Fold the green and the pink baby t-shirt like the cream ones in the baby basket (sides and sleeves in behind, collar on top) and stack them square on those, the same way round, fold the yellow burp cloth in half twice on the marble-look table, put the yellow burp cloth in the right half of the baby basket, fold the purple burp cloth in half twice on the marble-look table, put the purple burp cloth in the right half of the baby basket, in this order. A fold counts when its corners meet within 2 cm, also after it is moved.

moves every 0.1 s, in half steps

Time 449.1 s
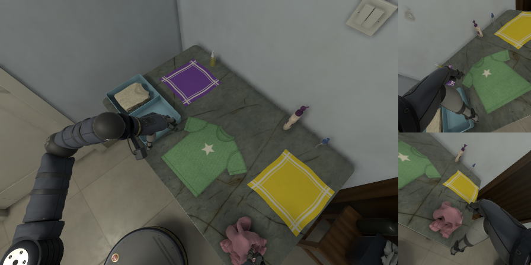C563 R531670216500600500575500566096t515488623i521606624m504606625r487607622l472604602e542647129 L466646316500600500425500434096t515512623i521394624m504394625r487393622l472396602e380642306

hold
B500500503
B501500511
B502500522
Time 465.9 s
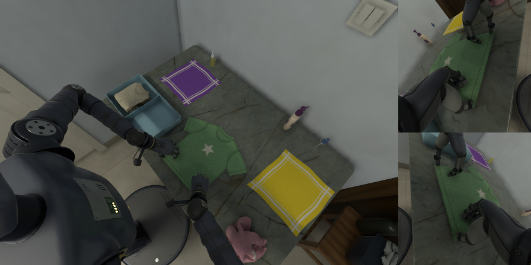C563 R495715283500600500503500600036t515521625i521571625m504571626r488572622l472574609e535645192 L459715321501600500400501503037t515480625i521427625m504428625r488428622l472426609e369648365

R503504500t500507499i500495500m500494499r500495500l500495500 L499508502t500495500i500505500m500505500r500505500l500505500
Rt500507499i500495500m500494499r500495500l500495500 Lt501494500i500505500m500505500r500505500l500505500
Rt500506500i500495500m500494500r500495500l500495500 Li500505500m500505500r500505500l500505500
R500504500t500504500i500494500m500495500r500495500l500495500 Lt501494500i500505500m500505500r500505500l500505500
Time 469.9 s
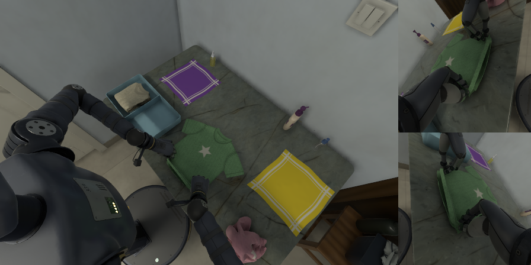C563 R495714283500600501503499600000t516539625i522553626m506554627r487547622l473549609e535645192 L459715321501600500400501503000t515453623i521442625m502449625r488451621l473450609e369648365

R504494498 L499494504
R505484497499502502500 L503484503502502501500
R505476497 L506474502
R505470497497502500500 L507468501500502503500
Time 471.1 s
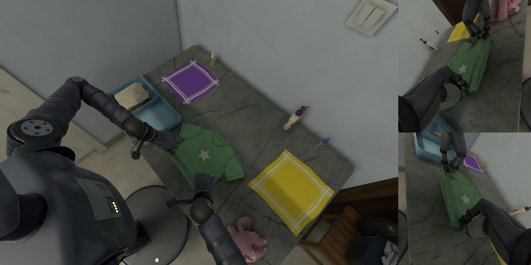C563 R500694281500600500506500600000t516539625i522553626m506554627r487547621l473549609e539635188 L464694321499600500400499506000t515452623i521442625m502449625r488451621l473450609e374642369

R511462496 L511464499
R511462496e507472495 L511464499500502500500
R510464498e507472495 L511462499
R510468498 L510466501
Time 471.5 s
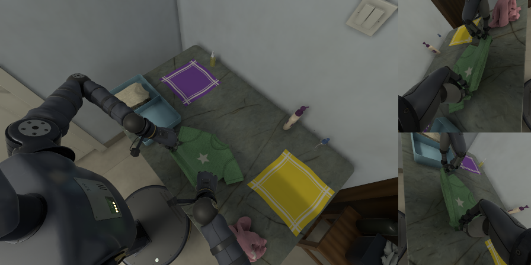C563 R502686281499600499506501600000t516539625i522553626m506554627r487547621l473549609e540629186 L467685321499600500400499507000t514452623i521442625m502449625r488451621l473450609e378639371

R508472496 L508472499
R507478498500502500500 L506480500
R504484498 L503486500
L503492500
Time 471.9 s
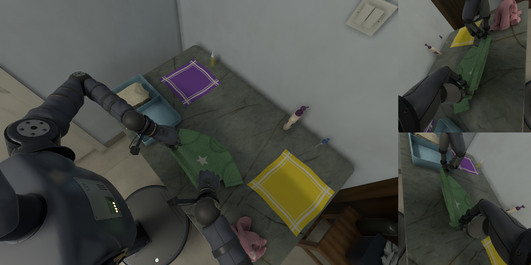C563 R503681280499600499507501600000t516539625i522553626m506554627r487547621l473549609e540626185 L468682321499600500400499507000t514452623i521442625m502449625r488451621l473450609e380638372

hold
R500500500
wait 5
R503494500 L500494500
R504486501 L502486501e506488505
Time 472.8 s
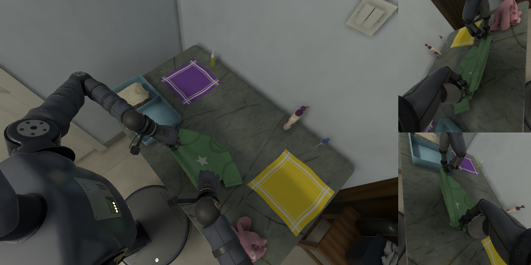C563 R503681281499600499507501600000t516539625i522553626m506554627r487547621l473549609e540626185 L468681321499600500400499507000t514452623i521442625m502449625r488451621l473450609e380638372

R504476501 L506476502
R507468501 L507468504
R509462502501500498500 L507462501
R509458502 L507458501
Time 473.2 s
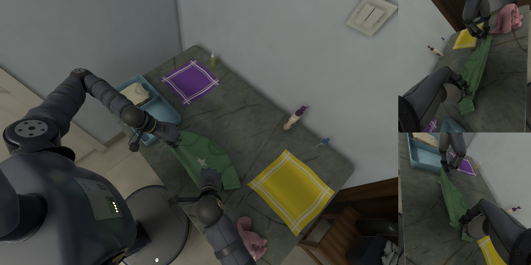C563 R505674281499600500507500600000t516539625i522553626m506554627r487547621l473549609e541623185 L470674321499600500400499507000t514452623i521442625m502449625r488451621l473450609e383635373

R509456502 L509456502
R509456502 L509456502
R507456501500498500500 L506454502501500498500
R504454501 L504454501
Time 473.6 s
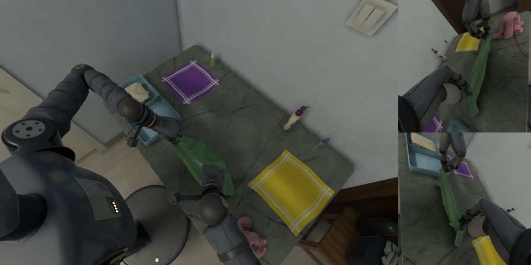C563 R507664281500600500507500600000t516539625i522552626m506554627r487547621l473549609e542618185 L472664321500600500400500507000t514452623i521442625m502449625r488451621l473450609e387630375

R504454501e503474503 L503456500
R503456500e503470503 L502456501
R503456500e502476504 L502456501
R500456500 L500456500
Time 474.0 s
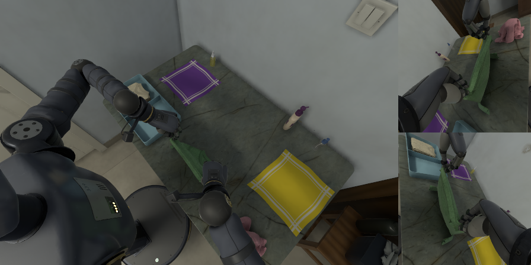C563 R507654282500600500506500600000t516539625i522552626m506554627r487547621l473549609e542613185 L472654322500600501400500507000t514452623i521442625m502449625r488451621l473450609e390626376

R500456500500500497500 L500454500
R500454500 L500456500
R500454500500500500500 L500456500
R500456500 L499454502
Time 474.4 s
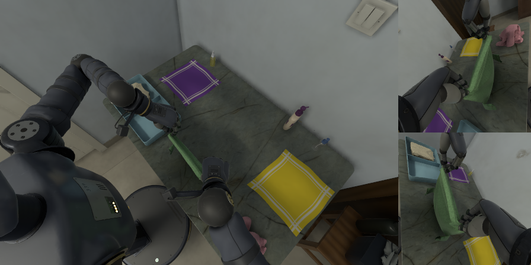C563 R507644282501600500507500600000t516539625i522552626m506554627r487547621l473549609e543609187 L472645321500600500400500507000t514452623i521442625m502449625r488451621l473450609e393621377

R500456500 L499454502
R500456500 L500456500
R500458500 L500460500e507470504
R501466498 L500466500e506472502
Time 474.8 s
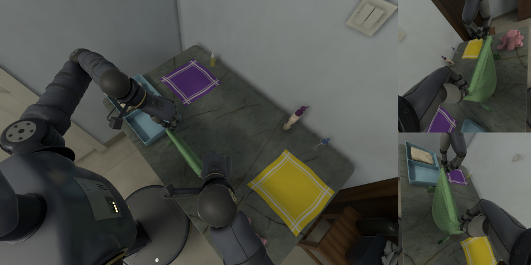C563 R507635282501600500507500600000t516539625i522552626m506554627r487547621l473549609e543605188 L472635322500600500400500507000t514452623i521442625m502449625r488451621l473450609e395615377

R500474500 L500474500e507484501
R498482499 L500482500
R500490500 L499490502
hold
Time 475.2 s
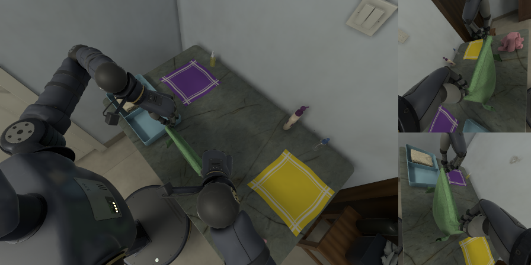C563 R507631282501600500507500600000t516539625i522552626m506554627r487547621l473549609e543603189 L472631322500600500400500507000t514452623i521442625m502449625r488451621l473450609e396612378

hold
hold
hold
hold
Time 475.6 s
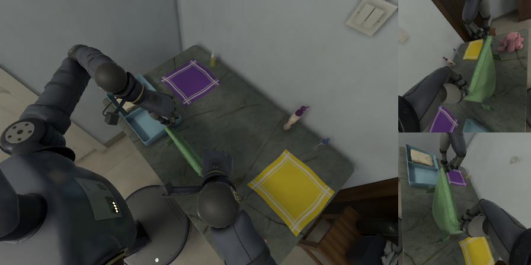C563 R507630282501600500507500600000t516539625i522552626m506554627r487547621l473549609e543603189 L472631322500600500400500507000t514452623i521442625m502449625r488451621l473450609e396612378

hold
hold
hold
hold
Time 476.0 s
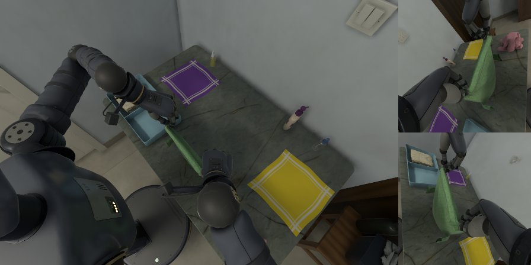C563 R507631282500600500506500600000t516539625i522552626m506554627r487547621l473549609e543603189 L472631322500600500400500507000t514452623i521442625m502449625r488451621l473450609e396612378

hold
hold
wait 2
R492504494 L492504494
R486508486 L486508486
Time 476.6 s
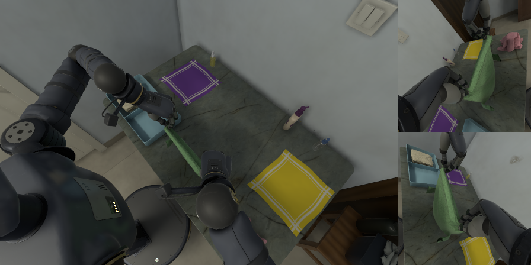C563 R506631281500600500507500600000t516539625i522552626m506554627r487547621l473549609e543603189 L471631321500600500400500507000t514452623i521442625m502449625r488451621l473450609e396612378

R480514480 L481514482
R480518480 L479518482
R488522490 L489522491498502499500
R502524501499500502500 L502524501
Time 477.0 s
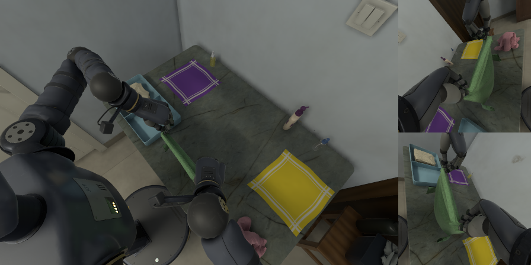C563 R503635278500600500506500600000t516539625i522552626m506554627r487547621l473549609e543605186 L468635318501600500400501507000t514452623i521442625m502449625r488451621l473450609e394614378

R518524515e500504500 L517526517
R532524527e503508505 L531524529
R535524530 L535524530
R534524528 L535524530
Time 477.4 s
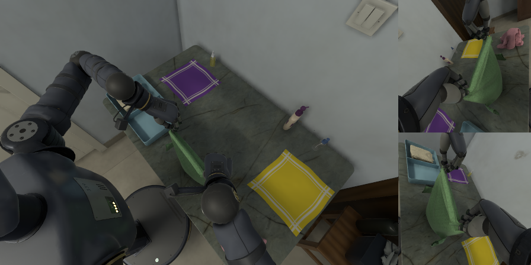C563 R510641284500600500506500600000t516539625i522552626m506554627r487547621l473549609e543607188 L475641323500600500400500508000t514452623i521442625m502449625r488451621l473450609e394618377

R532524527 L531524529
R531526526 L528524526
R529526524 L528526526
R529526524 L529526524
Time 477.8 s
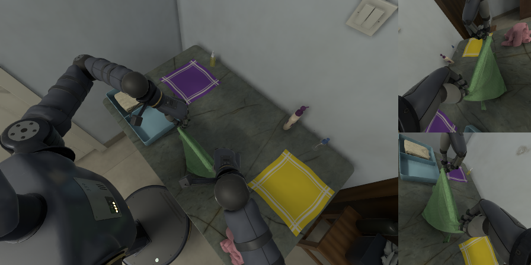C563 R516647289500600500506500600000t516539625i522552626m506554627r487547621l473549609e544610191 L482647329500600500400500507000t514452623i521442625m502449625r488451621l473450609e394622377

R529528524 L528528523
R528528523 L526528525
R526528522 L526528525
R526528522 L525530523
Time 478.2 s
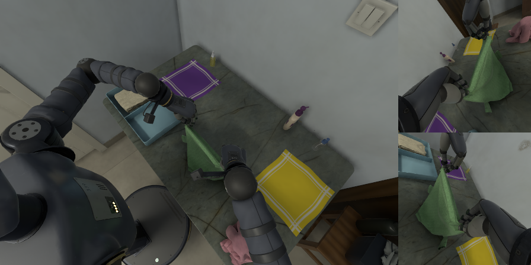C563 R522653295500600500507501600000t516539625i522552626m506554627r487547621l473549609e545614194 L488653335500600500400500508000t514452623i521442625m502449625r488451621l473450609e396625376

R526530522 L526530522
R526530522 L526530522
R524532521 L523532522
R524532521e501508514 L523532522
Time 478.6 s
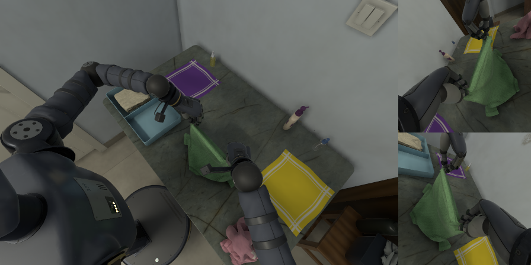C563 R528660300500600500506500600000t516539625i522552626m506554627r487547621l473549609e545617197 L493660340500600500400500507000t514452623i521442625m502449625r488451621l473450609e397628375

R524534521e501508514 L523532522
R524532521 L524534521
R523534519 L524534521
R524534521 L523532522
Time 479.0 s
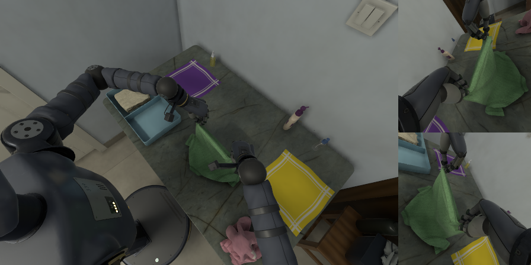C563 R533668304500600500506501600000t516539625i522552626m506554627r487547621l473549609e545619201 L499668344500600500400500508000t514452623i521442625m502449625r488451621l473450609e400632374

R524534521 L522532521
R524532521 L523534522
R524532521 L523534522
R523532519 L523532519
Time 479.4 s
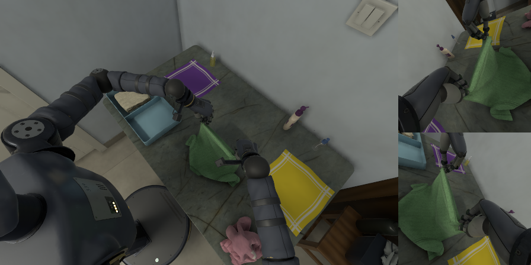C563 R539675309500600499507501600000t516539625i522552626m506554627r487547621l473549609e545623205 L504675349500600500400500508000t514452623i521442625m502449625r488451621l473450609e402635372

R523532519 L524532521e517506496
R524534521 L524534521
R524534521 L523532522
R522532521 L522532521
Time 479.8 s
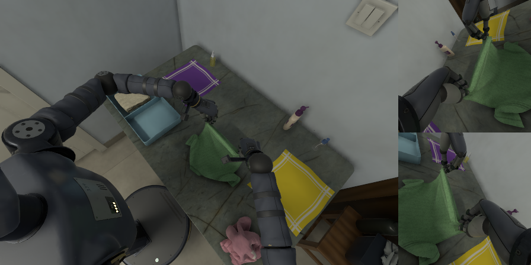C563 R544683314500600500506500600000t516539625i522552626m506554627r487547621l473549609e544627210 L510683354500600500400500508000t514452623i521442625m502449625r488451621l473450609e406637371

R523534519e498508521 L522534521
R523534519 L522534521
R524532521 L524534521
R524534521 L524532521
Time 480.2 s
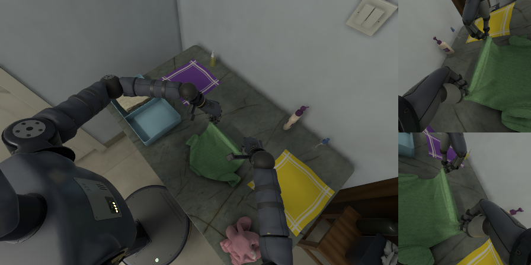C563 R549690318500600500506501600000t516539625i522552626m506554627r487547621l473549609e543629215 L515690358500600499400500508000t514452623i521442625m502449625r488451621l473450609e411640369

R524532521 L524532521
R524532521 L523532522
R524532521 L523532522
R524532521 L523532522
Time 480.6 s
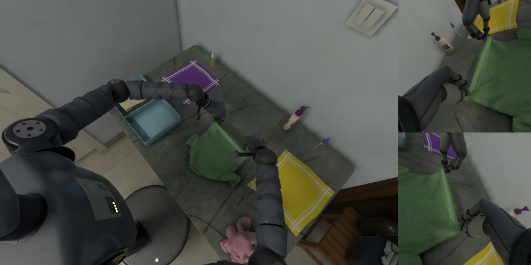C563 R555698323500600500506500600000t516539625i522552626m506554627r487547621l473549609e542633222 L520698363500600500400500508000t514452623i521442625m502449625r488451621l473450609e416642366

R524532521 L523532522
R524532521 L524532521
R523528519 L523528519
R520524517 L518524515
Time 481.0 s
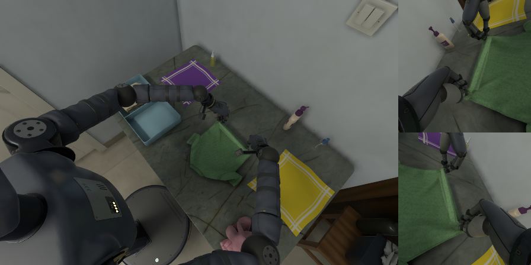C563 R560705328499600500506500600000t516539625i522552626m506554627r487547621l473549609e539637229 L525705368500600499400500508000t514452623i521442625m502449625r488451621l473450609e423644362

R514518512 L512518513
R510512506 L508512509
L505506504
R502500501
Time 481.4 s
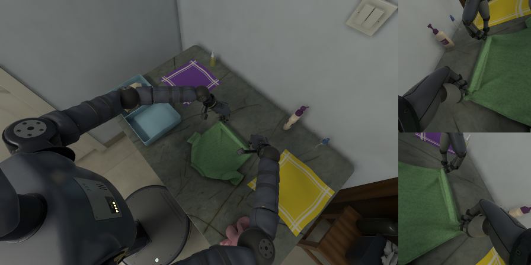C563 R562707329500600500506500600000t516539625i522552626m506554627r487547621l473549609e537639233 L527707369500600500400500507000t514452623i521442625m502449625r488451621l473450609e426645360

hold
hold
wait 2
R504500501 L502500504
R507500504 L506500508
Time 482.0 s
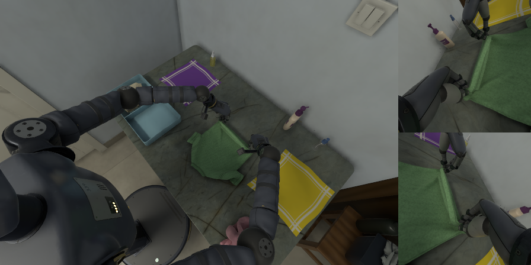C563 R562707330500600500507500600000t516539625i522552626m506554627r487547621l473549609e537639233 L527707370500600500400501507000t514452623i521442625m502449625r488451621l473450609e426645360

R511500509 L509500511
R514502512 L512500513502498501500
R517504511 L516502516
R518506513 L514506517
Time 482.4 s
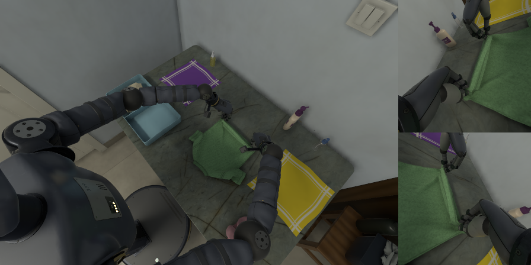C563 R566708332500600500507500600000t516539625i522552626m506554627r487547621l473549609e535639237 L530707373500600500400500507000t514452623i521442625m502449625r488451621l473450609e431644358

R518508513 L516508516
R515510513 L514510514
R512514510 L511512512
R511514509501502498500 L511514509
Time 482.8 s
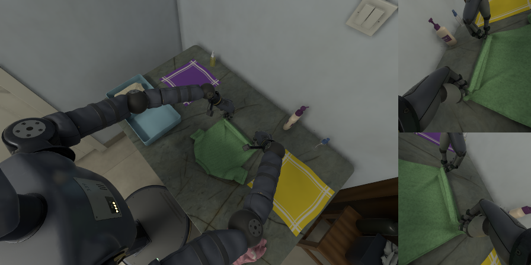C563 R569710335500600500507500600000t516539625i522553626m506554627r487547621l473549609e532640244 L533710375500600500400500507000t514452623i521442625m502449625r488451621l473450609e437644354

R509512505 L508512506
R504508501 L505508504
R502504501
L499500502
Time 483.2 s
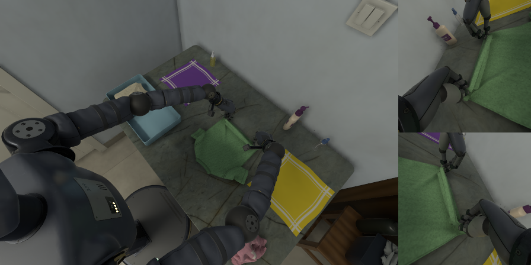C563 R570712336500600500507500600000t516539625i522552626m506554627r487547621l473549609e530641247 L534711376500600500400500507000t515452623i521442625m502449625r488451621l473450609e440643351

R500500500
hold
hold
Rt506544474i496475487 Lt506465477m503511494
Rt503531484i498485493m499492494r499507501l498506501 Lt504477487i499515494m502504497r499494501l498494501
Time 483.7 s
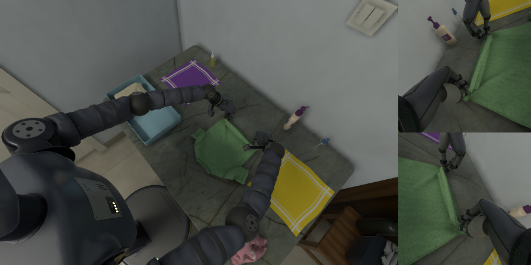C563 R570712336500600500507500600000t516539625i522552626m506554627r487547621l473549610e530641247 L534712376500600500400500507000t516452623i521442626m505448626r487451621l473450610e440644351

Rt500504496i499504498m498508498r500514501l498517501 Lt501504498i500498498m500490499r499485501l498487501
Rt499484500i499518500m499515499r500523501l500523500 Lt499524501i500487499m498481500r500482501l500479500
Rt500477501i498519500m499515500r500516500l501518499 Lt499529502i500486500m500484500r501482500l501484500
Rt500478501i498517499m500512500r501509499l501509499 Lt499526502i500487501m500487500l501492499
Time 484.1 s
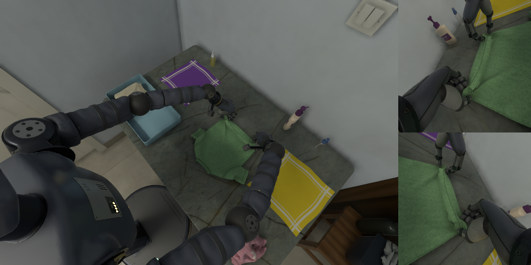C563 R570712336500600500507500600030t515525625i522570626m504569626r487568622l472572610e530641247 L534712376500600500400500507029t515474624i521429625m504431625r487431622l472430610e440644351

Rt500491500i499506499r500506499l501504499 Lt500510501i500496501m500495500l501494499
Rt500498500 Lt500502500
Rt500501500r500503500 Lt500498500
Rl500501500
hold
Ri500499500
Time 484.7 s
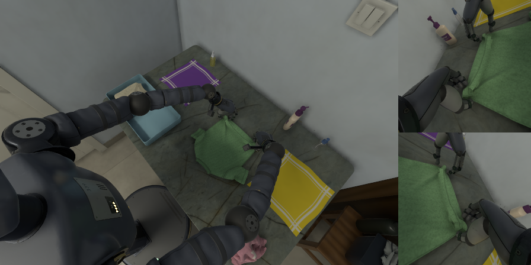C563 R570712336500600500507500600037t515521624i521572625m504573625r488573622l473575609e530641247 L534712376500600500400500507037t515479624i521427626m504427625r488427622l473425609e440644351

hold
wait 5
R498500499 L498500499
R495500496 L497500497 B502500500
R494500492 L494500495 B504500500
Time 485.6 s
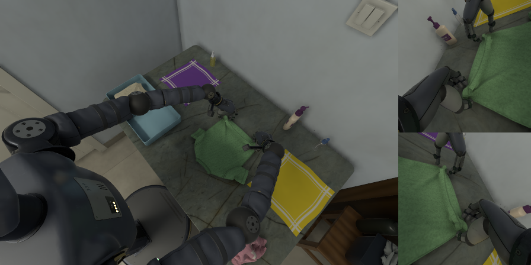C563 R569712335500600500507500600037t515521624i521572625m504573625r488573622l473575609e531641246 L534711376500600501400500507037t515479624i521427626m504427625r488427622l473425609e439644352

R491500492 L491500492 B506500500
R488502490 L488502490 B508500500
R485500487 L485500487 B510500500
R484498484e517494470 L482500485 B512500500
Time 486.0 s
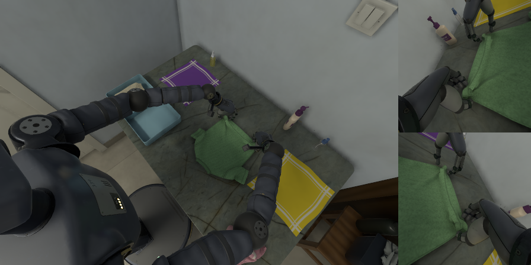C563 R569712335500600500507500600037t515521624i521572625m504573625r488573622l473575609e536642243 L534711376500600501400500507037t515479624i521427626m504427625r488427622l473425609e437646357

R483500483 L480500483e469500521 B513500500
R479500482 L479500482 B514500499
R477500481 L477500481 B515500499
R476500479 L477500478 B515500500
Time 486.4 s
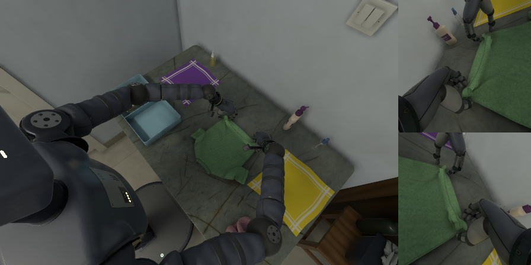C563 R570712335500600500508500600037t515521624i521572625m504573625r488573622l473575609e544641240 L534712376500600501400500507037t515479624i521427626m504427625r488427622l473425609e434646365

R476500479 L477500481 B515500500
R476500479 L476500479499500502500 B515500500
R477498481 L477500481 B515500500
R480500480 L479500482 B515500500
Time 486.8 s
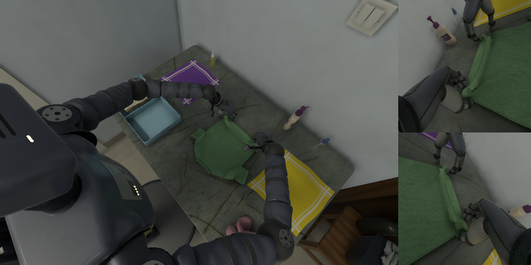C563 R569712335500600500507499600037t515521624i521572625m504573625r488573622l473575609e551640237 L534712376500600500400500507037t515479624i521427626m504427625r488427622l473425609e433647372

R481500482 L479500482 B514500500
R482500485 L481500482 B512500500
R482500485 L483500486 B511500500
R485500487 L486498488 B509500500
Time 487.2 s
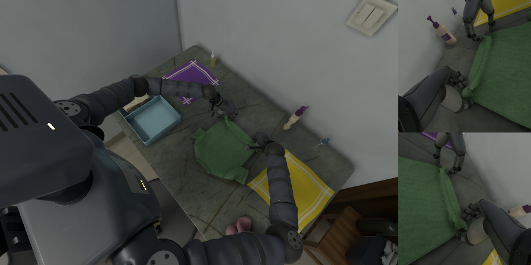C563 R570712335500600500507500600037t515521624i521572625m504573625r488573622l473575609e556640236 L534712376500600500400500507037t515479624i521427626m504427625r488427622l473425609e433648378

R488500490 L489498491 B507500500
R491500492 L491500492 B505500500
L494500495 B504500500
R498498499 L497500497
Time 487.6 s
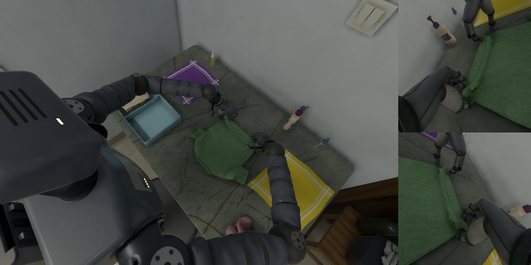C563 R570712335500600500507500600037t515521624i521572625m504573625r488573622l473575609e558640236 L534712376499600500400499507037t515479624i521427626m504427625r488427622l473425609e432648380

hold
hold
hold
R498496499503502500500t500491500i500509500m500509500r500509500l500507500 L498494499500498497500t500509500i500492499m500492500r500491500l500491500
